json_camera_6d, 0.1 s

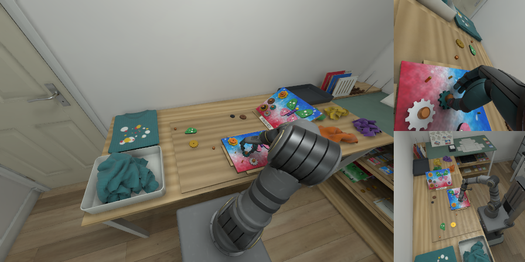R 257 99 675, 0 69 72, -84 -39 38, 22, tips 13 22 105, 18 56 105, 4 57 105. Base. Camera 623, 0 -69 -72
{"arm": {"position": [0.257, 0.099, 0.675], "rotation": [-0.541, 0.607, -0.582, -0.841, -0.387, 0.378], "gripper": 0.022, "thumb": [0.013, 0.022, 0.105], "index": [0.018, 0.056, 0.105], "middle": [0.004, 0.057, 0.105]}, "base": [0.000, 0.000, 0.000]}

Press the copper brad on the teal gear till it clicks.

{"arm": {"position": [0.252, 0.095, 0.677], "rotation": [-0.541, 0.608, -0.581, -0.841, -0.388, 0.377], "gripper": 0.022, "thumb": [0.012, 0.022, 0.105], "index": [0.018, 0.057, 0.105], "middle": [0.004, 0.057, 0.105]}, "base": [0.000, 0.000, 0.000]}
